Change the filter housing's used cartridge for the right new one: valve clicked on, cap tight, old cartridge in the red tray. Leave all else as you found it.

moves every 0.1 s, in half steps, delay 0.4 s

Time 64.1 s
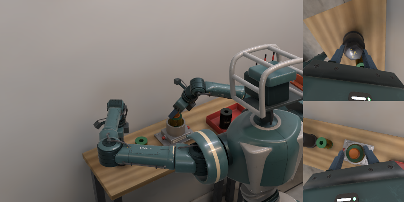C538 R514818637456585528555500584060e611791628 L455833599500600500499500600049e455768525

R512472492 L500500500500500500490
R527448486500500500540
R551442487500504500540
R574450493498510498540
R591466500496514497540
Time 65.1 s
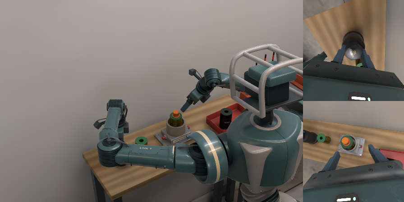C538 R532805635459586531561501579092e621787632 L454833599500600500499500600046e455768525

R582492506498514498500e573476499
R558494504498510498500e551486497
R530498503
R510500502
hold
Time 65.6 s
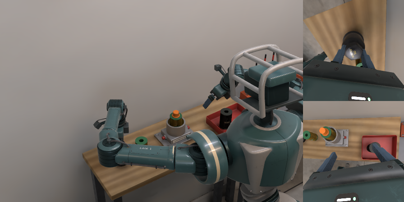C538 R560802638467588534572500569110e643786633 L454833599500600500499500600046e455769525

hold
L500466500
Re500502500 L500430500e498470498
L500404500
L500394498
L500390500
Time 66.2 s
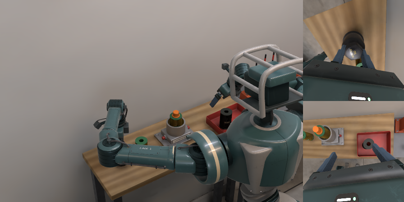C538 R565801638468588535574500567110e650784633 L454833599500600500499500600046e455769525

L506390503500498500500
L520394512500494500500
L539404523498490500500
L560430537498484500500
L581456549500478500500e521470554
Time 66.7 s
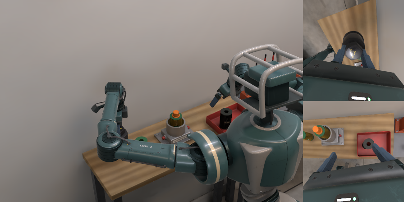C538 R565801638469588535574500567110e650784633 L454809599500600500499500600046e455760524

L590480555500476500500e524476557
L594494555500476500500
L594500555500476500500
L593500557502474500500
L595500558502474500500
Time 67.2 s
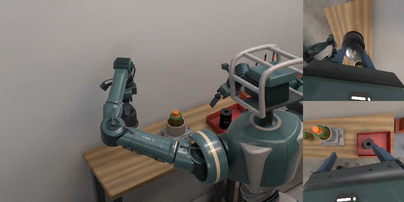C538 R565801638469588535574500567110e650784633 L467787607500600500486500599046e459751535

L596500556500476500500
L594500555500476500500
L590502555500474500500
L579516548502478498500
L564532538502484498500
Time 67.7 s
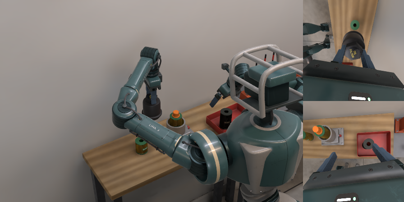C538 R565801638469588535574500567110e650784633 L492787622500600500464500593046e469748553

L535554520500490500500
L511568508
L500564502
L498550500
L498528498
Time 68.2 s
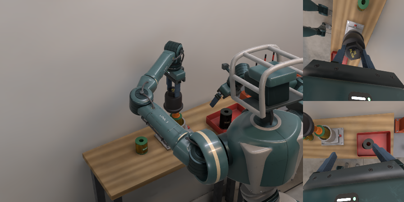C538 R565801638469588535574500567110e650784633 L515790636500600500445500584046e483747569

L500512498
L500504500
hold
hold
hold
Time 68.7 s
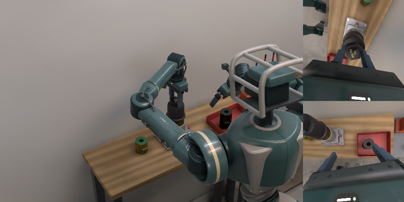C538 R565801638468588535574500567110e650784633 L516805636500600500444500583046e482754570

L500510500
L502520500
L502522500
L500518502
L500516500
L500514500
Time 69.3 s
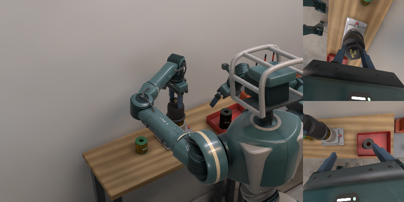C538 R565801638469588535574500567110e650784633 L516806637500600500444500583046e482755570

L500508500
hold
L500504500
hold
hold
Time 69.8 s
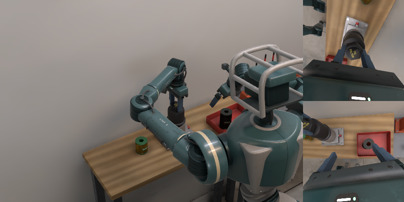C538 R565801638469588535574500567110e650784633 L517811637500600500444500583046e482757571

L500504500500542500500
L500504500500586500500
L500504500500608500500
L500504500500612500500
L500504500500612500500
L500502500500614502500
L500502498500614502500
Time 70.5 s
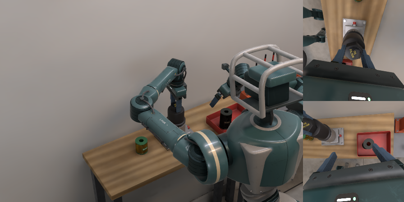C538 R565801638468588535574500567110e650784633 L517811637500600500471500596046e482758571

L500502498500614502500
L500502498498614502500e502494500
L500502498498614502500
L500502498498612502500
L500502498499612504500
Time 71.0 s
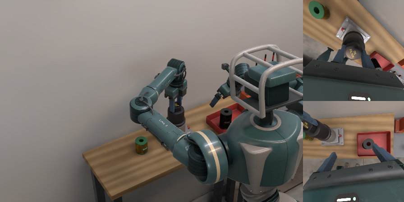C538 R565801638469588535574500567110e650784633 L517812637500600500568500574046e481759570

L498502498499612504500
L498502498499614504500
L498502498499614504500
L498502498499612504500
L498502500499612504500
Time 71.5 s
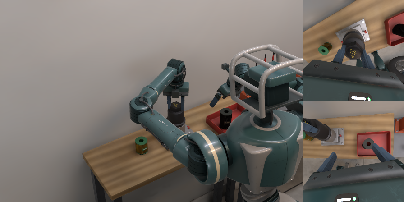C538 R565801638469588535574500567110e650785633 L517812637501600500598499478046e481759570

L498502500501612504500
L498502500501612504500
L498500500501614504500
L498500500501612504500
L498500500502612502500
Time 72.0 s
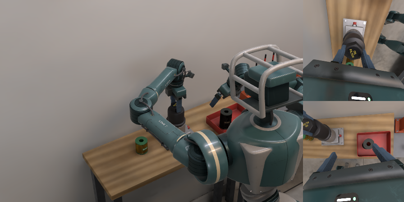C538 R565801638468588535574500567110e650785633 L517812637502600500529499404046e482760571

L498500500502614502500
L498500500502614502500
L498500500502612500500
L498500500502608500500
L500500502500588500500
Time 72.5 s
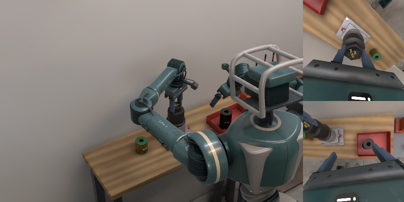C538 R565801638468588535574500567110e650785633 L517812637501600499432500426046e482761571

L500500502500562500500
L500500500500538500500
L500500500500522500500
hold
hold
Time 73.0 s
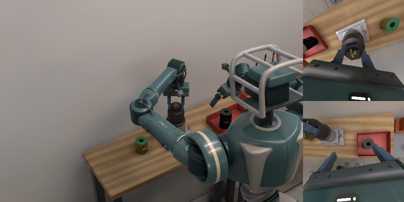C538 R565801638468588535574500567110e650785633 L517812637500600499401500515046e482762571

L500500500500500500514
hold
hold
hold
L500500500500494500500
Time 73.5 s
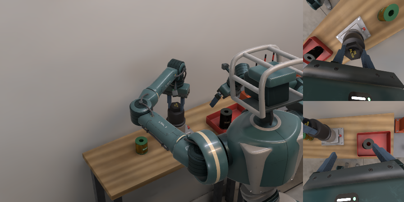C538 R565801638468588535574500567110e650785633 L517812637500600500406500534046e482762571

L500500500500458500500
L500500500502418500500
L500500500502396500500e500490500
L500500500500390500500
L500500500500388498500
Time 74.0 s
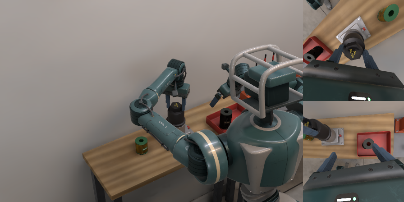C538 R565801638469588535574500567110e650785633 L517812637500600500405500532060e482762571

L500500500500388498500
L500500500500388500500
L500500500500390500500
L500500500502388500500
L498500500502388500500
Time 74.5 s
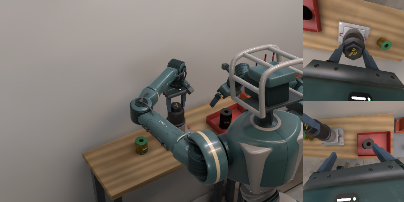C538 R565801638468588535574500567110e650785633 L517812637500600500417500445060e482761571

L500500500500388500500
L500500500500388498500
L500500500502386500500
L500500500502386500500
L502500500500388500500
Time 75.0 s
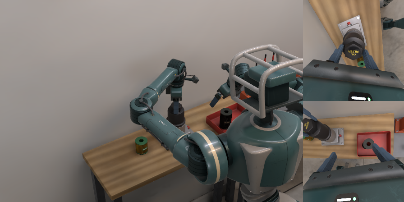C538 R565801638469588535574500567110e650785633 L517812637500600500506500400060e482760571

L500500500500388498500
L500500500502388500500
L500500500502388500500
L500500500500388500500e500488498
L500500500500388498500
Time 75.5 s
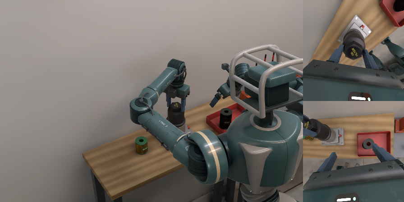C538 R565801638469588535574500567110e650785633 L517812637500600500590500456060e482760571

L500498500500388498500
L500500500500388500500
L500500500500386500500
L500500500500392500500
L500500500500414500500
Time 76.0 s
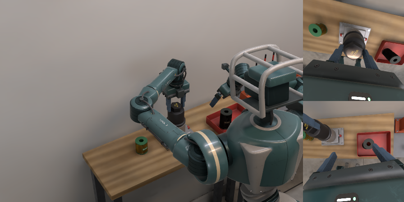C538 R565801638468588535574500567110e650784633 L517812637500600500584500555060e482758570

L500500500500438500500
L500500500500462500500
L500500500500478500500
hold
hold
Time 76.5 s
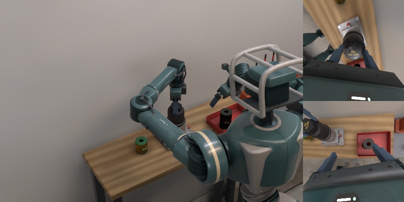C538 R565801638469588535574500567110e650784633 L517812637500600500502500600060e482758571

hold
L500500500500500500460
L500500500500500500460
L500500500500500500460
L500500500500500500460
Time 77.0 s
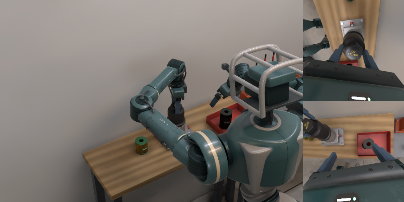C538 R565801638469588535574500567110e650784633 L517812637500600499482501598060e482757571

L500500500500500500490
L500500500500500500490
L500500500500524500490
L500500500500564500500
L500500500500594500500
L500500500500608500500
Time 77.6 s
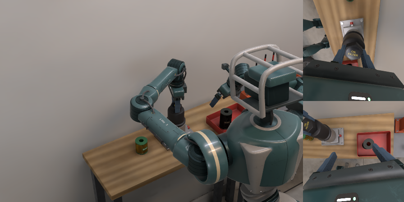C538 R565801638469588535574500567110e650784633 L517812637500600500482500598046e482758571

L500500500500612500500
L500500498500612500500
L500500498500612502500
L500500498500614502500
L500500498500614502500
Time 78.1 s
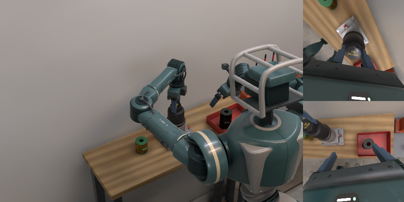C538 R565801638469588535574500567110e650784633 L517812637500600500542500591046e482758571

L500500498500612502500
L498500498500612502500
L498500498500612502500
L498500498500612502500
L498500498499612504500
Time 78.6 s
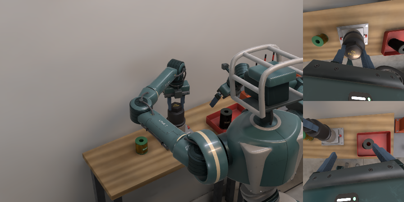C538 R565801638469588535574500567110e650784633 L517812637501600500600499509046e481760570

L498500498499614504500
L498500500499612504500
L498500500501614504500
L498500500502612502500
L498500500502612502500
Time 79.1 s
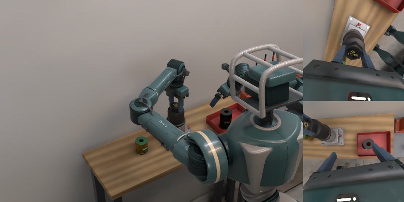C538 R565801638468588535574500567110e650784633 L517812637501600500558499418046e481761571

L498500500502612502500
L498500500502614502500
L498500500502612502500
L498500500502612502500
L498500502502612502500
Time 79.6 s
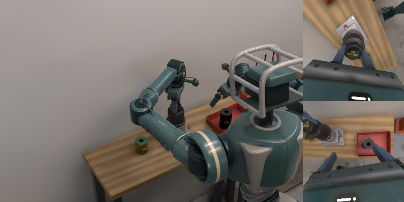C538 R565801638468588535574500567110e650784633 L517812637501600499458500409046e482762571

L498500502502600500500
L500500502502576500500
L500500500502550500500
L500500500502528500500
L500500500502514500500
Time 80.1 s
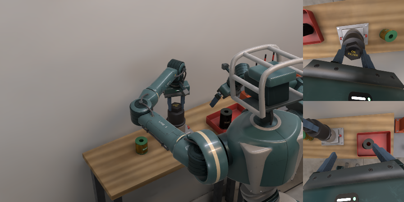C538 R565801638468588535574500567110e650784633 L517812637500600499400500491046e482762571

hold
hold
L500500500502500500514
hold
hold
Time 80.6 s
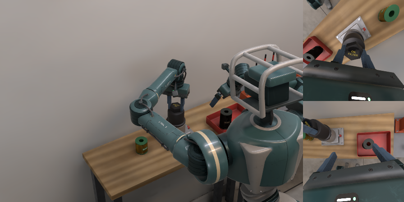C538 R565801638468588535574500567110e650784633 L517812637500600499406500533046e482762571

hold
L500500502500494500500
L500500502500458500500e502490500
L500500500500418500500
L500498498500398500500
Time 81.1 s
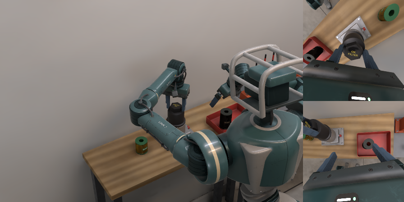C538 R565801638468588535574500567110e650784633 L517812636500600500406500534060e481762571

L500500500500390500500
L500500500500388500500
L500500500502388498500
L500500500502388498500
L500500500500386500500
